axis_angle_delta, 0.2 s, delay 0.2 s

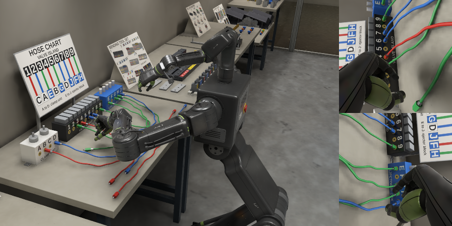R 525 -302 983, 36 -36 -86, 71 70 0, 14, tips 15 27 124, 15 67 125, 7 43 74, -10 40 66, -22 39 59. L 557 149 909, 60 25 -76, -47 88 -8, 13, tips 15 -27 124, 15 -66 126, 7 -44 74, -10 -40 66, -21 -39 60. Base. Camera -299 1544 1804, 31 -85 -43, -93 -36 5

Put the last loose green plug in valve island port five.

right position: 0.0 0.0 0.0; gripper: 1.3; thumb: 0.0 0.0 0.0; index: 0.0 0.0 0.0; middle: 0.0 0.0 0.0; ring: 0.0 0.0 -0.1; little: 0.0 0.0 0.0
left position: 2.1 1.1 0.4; rotation: 0.48 -0.88 -0.08 1.6; gripper: 1.4; thumb: 0.0 0.0 0.0; index: 0.0 -0.1 0.0; middle: 0.0 0.1 0.0; ring: 0.0 0.0 0.0; little: 0.0 0.0 0.0
base: 0.0 0.0 0.0
